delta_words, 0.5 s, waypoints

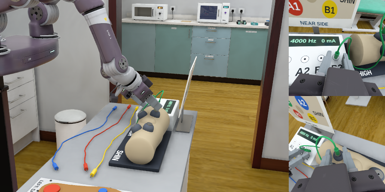R 48 384 1101, 60 70 38, 39 16 -91, 31. L 25 446 1273, 75 54 -38, -45 -1 -89, 31. Base. Camera 1323, 1 31 95, 100 -2 0

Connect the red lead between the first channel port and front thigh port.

R left 53 up 29 near 38 tipnear 23 ccw 14 tipleft 5 L left 43 up 28 away 45 tipaway 19 cw 14 tipleft 11 B500500500
